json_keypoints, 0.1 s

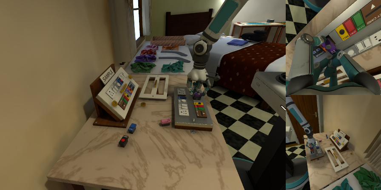R 392 -174 867, 2 2 -100, 100 -1 2, 35, tips 0 -45 147, -20 7 90, 10 13 148, -8 13 147, 14 4 117. Base. Camera 541 583 1294, 17 -84 -51, -99 -17 -5
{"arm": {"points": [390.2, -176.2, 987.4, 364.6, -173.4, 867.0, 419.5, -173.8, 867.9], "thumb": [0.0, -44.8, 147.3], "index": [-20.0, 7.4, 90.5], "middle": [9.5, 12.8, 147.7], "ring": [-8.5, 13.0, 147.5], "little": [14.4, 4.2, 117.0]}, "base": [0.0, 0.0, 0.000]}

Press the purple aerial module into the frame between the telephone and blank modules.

{"arm": {"points": [388.7, -177.5, 975.7, 370.8, -174.0, 855.4, 411.2, -174.4, 856.2], "thumb": [0.0, -30.8, 143.3], "index": [-19.6, 6.7, 92.8], "middle": [9.1, 3.1, 143.7], "ring": [-7.8, 3.3, 143.5], "little": [16.9, 6.1, 113.3]}, "base": [0.1, 0.0, 0.000]}
